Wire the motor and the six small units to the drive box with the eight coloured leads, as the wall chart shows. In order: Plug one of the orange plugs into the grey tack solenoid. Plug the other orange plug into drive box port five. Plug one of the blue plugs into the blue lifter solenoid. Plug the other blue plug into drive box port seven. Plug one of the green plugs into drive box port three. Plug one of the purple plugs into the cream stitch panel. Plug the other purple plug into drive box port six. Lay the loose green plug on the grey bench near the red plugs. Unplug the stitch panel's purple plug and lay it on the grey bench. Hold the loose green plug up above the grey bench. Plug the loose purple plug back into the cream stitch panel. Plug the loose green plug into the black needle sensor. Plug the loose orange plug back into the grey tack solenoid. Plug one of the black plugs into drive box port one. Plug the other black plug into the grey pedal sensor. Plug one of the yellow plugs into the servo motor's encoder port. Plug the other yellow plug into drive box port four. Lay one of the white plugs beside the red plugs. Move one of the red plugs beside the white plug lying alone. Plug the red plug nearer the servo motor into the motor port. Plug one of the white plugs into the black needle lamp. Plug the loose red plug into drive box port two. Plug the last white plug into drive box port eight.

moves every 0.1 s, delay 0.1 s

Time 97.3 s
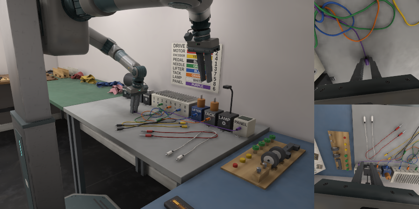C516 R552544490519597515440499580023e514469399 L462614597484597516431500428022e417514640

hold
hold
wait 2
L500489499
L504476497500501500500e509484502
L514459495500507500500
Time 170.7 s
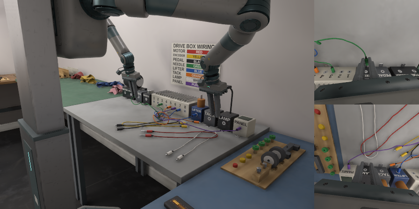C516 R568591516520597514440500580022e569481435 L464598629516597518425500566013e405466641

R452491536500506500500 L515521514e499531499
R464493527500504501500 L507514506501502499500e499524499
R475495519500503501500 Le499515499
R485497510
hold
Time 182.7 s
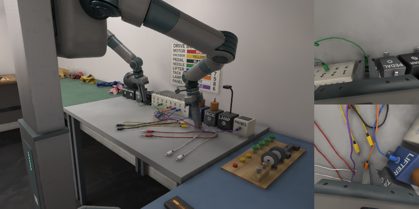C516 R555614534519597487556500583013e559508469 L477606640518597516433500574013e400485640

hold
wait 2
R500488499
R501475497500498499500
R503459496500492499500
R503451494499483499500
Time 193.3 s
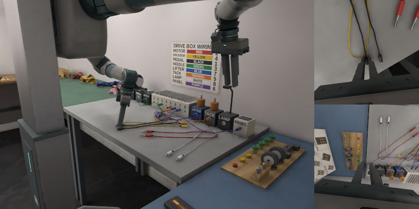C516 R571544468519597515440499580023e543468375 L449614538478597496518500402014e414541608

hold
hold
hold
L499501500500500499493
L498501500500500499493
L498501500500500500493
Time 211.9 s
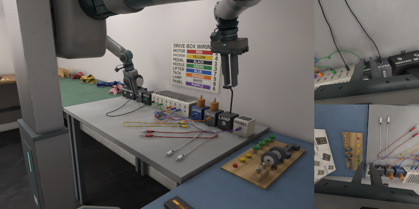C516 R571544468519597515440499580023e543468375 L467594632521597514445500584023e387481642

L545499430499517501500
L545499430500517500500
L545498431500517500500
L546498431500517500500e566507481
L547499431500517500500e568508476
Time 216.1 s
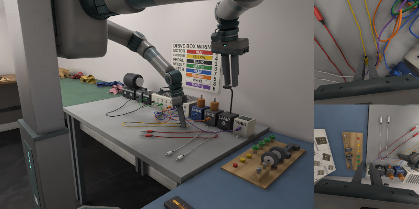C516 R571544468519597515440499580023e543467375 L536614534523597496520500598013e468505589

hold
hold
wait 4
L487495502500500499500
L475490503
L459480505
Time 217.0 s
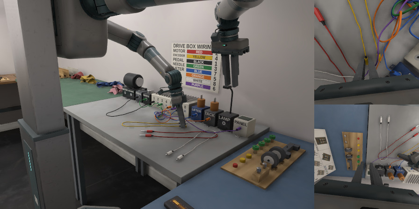C516 R572544468519597515440499580023e543468375 L534613534523597496520500598013e468505590

L448474506500498499500
L435478506500495500500
L425487506500492500500
L418494508499490500500
L416497511499489499500
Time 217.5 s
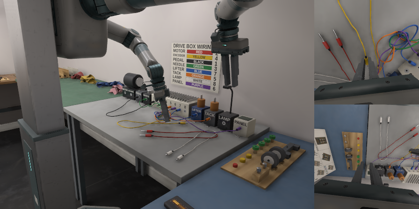C516 R571544468519597515440499580023e543468375 L511606537525597497514499599013e459501603

L418497519499489500500
L420496527500489500500
L424494536500489500500
L426493542500489500500
L429492546500489501500e426499540
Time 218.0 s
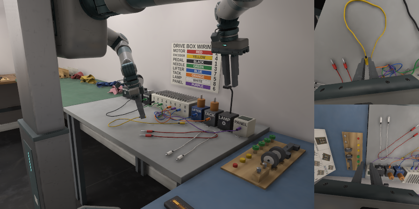C516 R571544468519597515440499580023e543468375 L478604546526597500498500600013e438507619

L432491549500489501500e414500537
L433491551500489501500
L433491552500489500500
L433491552500489500500
L434491552501489500500
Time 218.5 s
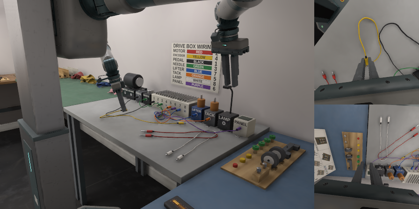C516 R571544468519597515440499580023e543468375 L450601567525597504483501599013e403505634

L438491554501489500500e406466511
L442491556500488500500e403463503
L451491562500488500500e398467492
L460491569500487500500e401472483
L474492577501487500500e422475482
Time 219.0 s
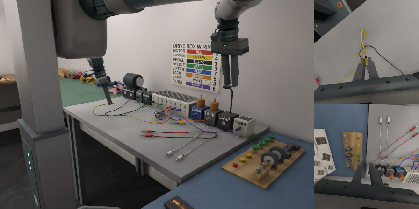C516 R571544468519597515440499580023e543468375 L427597590524597508467501594013e362493638

L487492581501487500500e448475487
L501493583501488500500e476477495
L512493583501488500500
L518494582500488500500
L521494581500488499500
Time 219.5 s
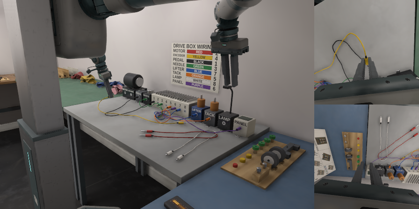C516 R571544468519597515440499580023e543467375 L424595623522597512451500587013e341483633

L522494580500489499500
L522494580501489500500
L523499579501489500500e534497512
L524506576501490500500
L524518561501492500500
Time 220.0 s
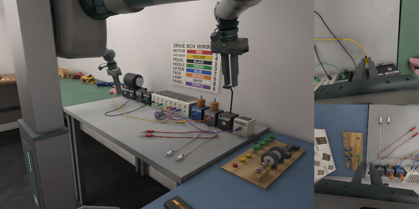C516 R571544468519597515440499580023e543468375 L433594656520597515438501578013e348480636

L521529543
L516531525
L511527513
L506516505
L502508501
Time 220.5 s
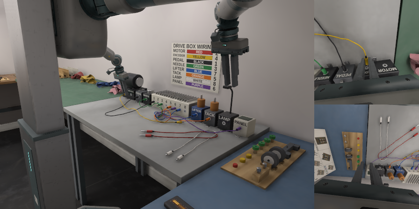C516 R571544468519597515440499580023e543468375 L441604672519597516433500575013e364485640

hold
hold
hold
hold
hold
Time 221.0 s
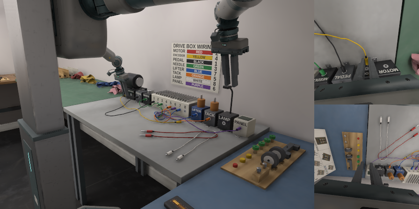C516 R571544468519597515440499580023e543468375 L441606672519597517433500575013e365487640

hold
L499499498
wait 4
L501499500
L504499500
L506498500
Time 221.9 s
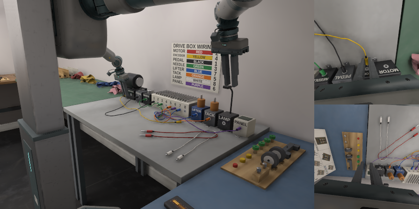C516 R571544468519597515440499580023e543468375 L441606672519597517433500575013e365487640

L506498501
L506498502
L506499503
L505499503
L505499504
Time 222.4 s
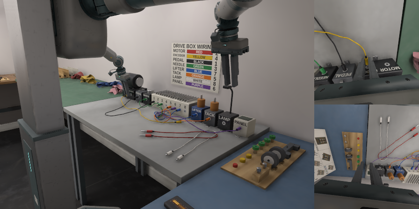C516 R571544468519597515440499580023e543468375 L444606672519597517433500575013e368487640

L505499504
L506499505
L506499505
L507499506
L507499506
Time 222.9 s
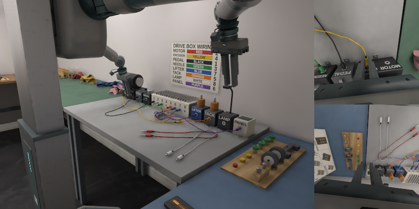C516 R571544468519597515440499580023e543468375 L445606674518597516433500575013e370488640

L508499507
L509499507
L508499507
hold
hold
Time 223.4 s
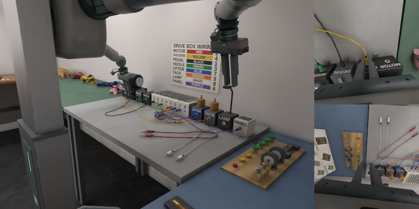C516 R571544468519597515440499580023e543468375 L447606675517597515433500575013e372488640

L502500502
L499500500501500498510
L498500499
hold
hold
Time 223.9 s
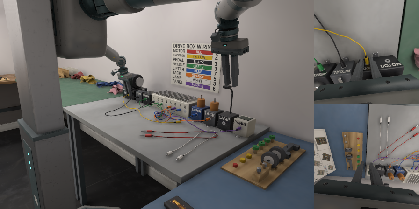C516 R572544468519597515440499580023e543468375 L447606675519597516433501575023e371488640

L497497497
L493490493
L488481487
L484471475500504500500
L485466462500508500500
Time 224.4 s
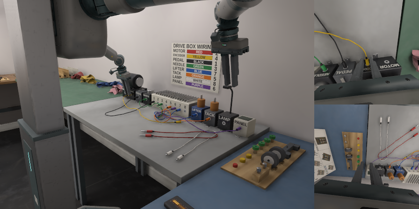C516 R571544468519597515440499580023e543468375 L444602672519597516433500575023e368487640

L497472445500517500500e478483498
L511482432500524500500e494491500
L523492425500529501500e512496503
L528497423499531501500
L530499422499532501500
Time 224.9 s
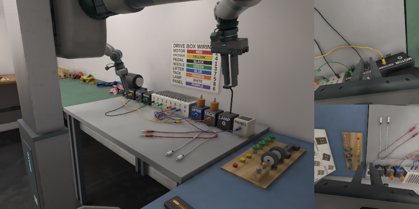C516 R571544468519597515440499580023e543468375 L447594648522597511457499590023e360481640

L530500422499532501500
L529500421499532501500
L529499422500533501500e548507503
L530499422500533501500e554506502
L531499422500533500500e558506500
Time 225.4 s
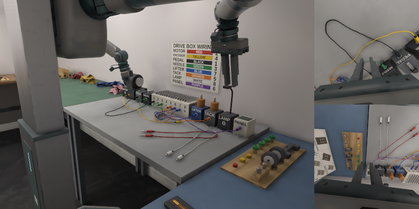C516 R571544468519597515440499580023e543468375 L460594617523597500502499600023e374484641

L530500422499532500500e562509496
L530500422499532500500e566508493
L530502423500531500500e571508489
L532506425500530500500e574513483
L534518432500525500500e573520477
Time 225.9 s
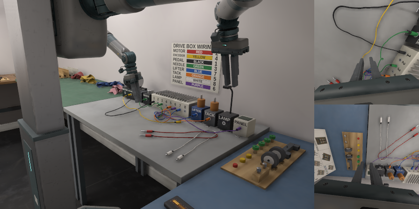C516 R571544468519597515440499580023e543468375 L473595585521597490546499589023e399487640

L534531442500520500500
L526540460
L515542477499506499500
L505535491499502499500
L500525498
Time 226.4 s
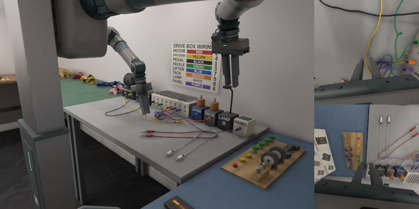C516 R572544468519597515440499580023e543467375 L485608566517597486564500577023e423497630

L499515500
L500509500
hold
L499501500500500500477
L499500500
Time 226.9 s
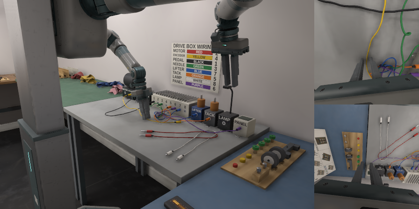C516 R571544468519597515440499580023e543467375 L485614566518597485565500576023e424502628

hold
hold
hold
hold
L493499497500499499500
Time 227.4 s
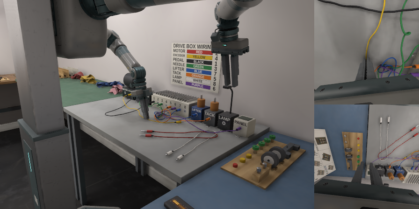C516 R571544468519597515440499580023e543467375 L485614566517597485565500576003e424502628

L485498493500497499500
L473497488500496500500
L465497485500494500500
L457497486500493500500
L453497488500492500500
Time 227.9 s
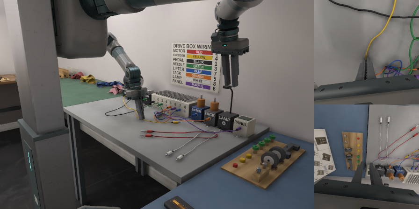C516 R571544468519597515440499580023e543468375 L475613562519597487560499580003e417506630

L449497493500492500500
L448498498500492500500
L448499502500492500500
L448500505500492500500
L448500507500493500500
